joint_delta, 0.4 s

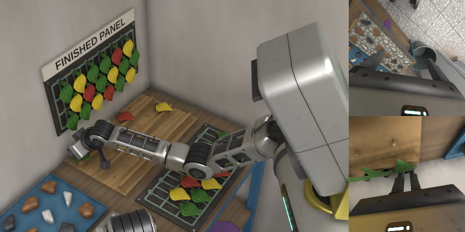R joints 38 19 11 58 -6 -58 20, 620 -505 29, 54 -41 -74, 60 80 0, 16. L joints 109 37 -85 108 109 -101 73, 385 123 299, 0 0 -100, 0 100 0, 110. Torso joints 472. Base. Camera 337 470 1042, -3 -74 -67, -100 4 -1

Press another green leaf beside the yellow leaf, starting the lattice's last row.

R502501500493503505497494 B500500500
